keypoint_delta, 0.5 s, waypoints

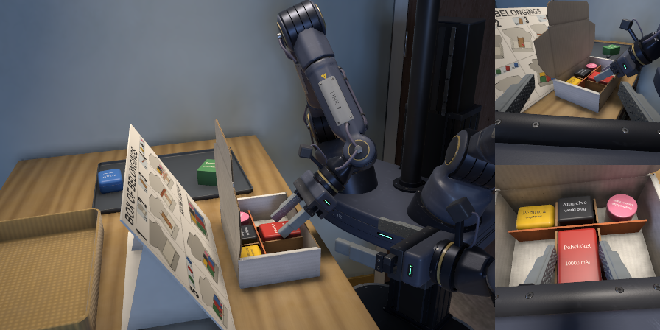R 49 528 895, -75 64 -14, -18 0 98, 55. L 169 413 653, -69 7 72, 72 13 68, 110. Base. Camera 586, -2 40 92, 100 4 0

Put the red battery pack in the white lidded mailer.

R500501499502501486496500516 L500500500500500500500500500 B500500500
